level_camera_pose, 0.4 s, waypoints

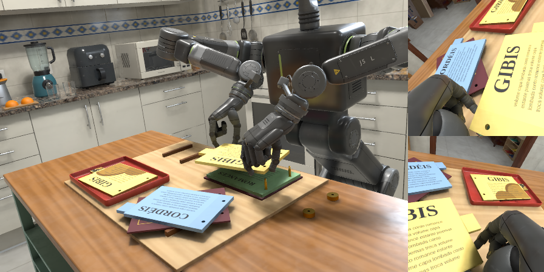R 26 319 965, 1 94 -34, -99 -4 -14, 19, tips 14 23 124, 14 71 125, 7 44 67, -10 41 60, -21 41 54. L 95 320 763, -2 99 13, 99 0 14, 21, tips 14 -21 124, 14 -70 126, 7 -44 67, -10 -42 59, -21 -41 54. Base. Camera 395, -3 29 96, 99 12 0
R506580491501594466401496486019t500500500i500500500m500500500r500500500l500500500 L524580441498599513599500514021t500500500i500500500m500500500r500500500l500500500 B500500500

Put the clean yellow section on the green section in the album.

R518580491492594466401495509005t502505499i501494499l500499500 L522580438500599514600502490006t503493499i501506499m500500501
